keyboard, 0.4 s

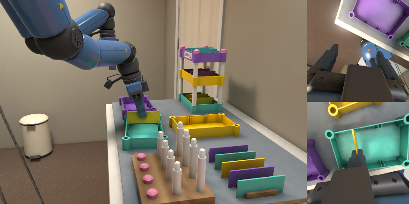R -40 308 874, 26 97 2, 7 0 -100, 3. L -197 177 1137, 0 100 0, 46 0 -89, 94. Base. Camera 394, 0 29 96, 100 0 0

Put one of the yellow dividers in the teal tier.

R> f20 x2
